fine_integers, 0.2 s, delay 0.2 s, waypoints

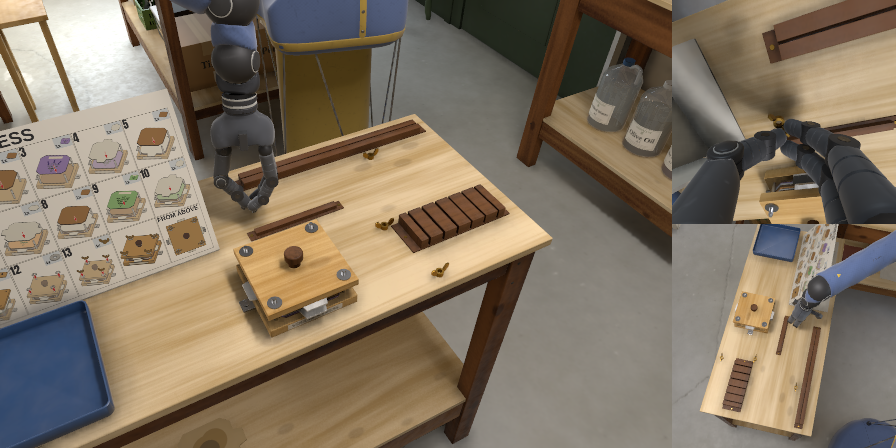R 763 -310 917, 20 -4 -98, 3 100 -4, 0, tips 0 -8 176, 15 9 178, -15 6 178. Base. Camera 1571 -301 1626, -70 14 -70, 20 98 0
76272,-30971,91716,412,29353,-609,0,0,-832,17625,1517,906,17827,-1517,615,17753,0,0,0

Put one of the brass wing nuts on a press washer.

77691,-27436,93455,-1111,29467,-234,0,0,-609,17470,1517,414,17629,-1517,495,17714,-22,58,-8
